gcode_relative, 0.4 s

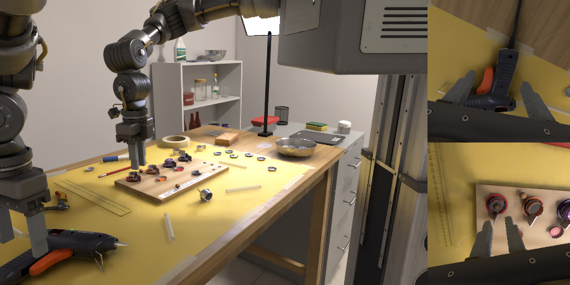R 490 -225 65, 0 0 -100, -36 -93 0, 22. L 597 140 65, 0 0 -100, 89 -45 0, 75. Base. Camera 291 580 357, -1 -96 -28, -100 1 0

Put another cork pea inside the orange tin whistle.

T1 G91 G1 X-79.9 Y37.3 Z4.2 A0.0 B-0.1 C0.0 S25.3
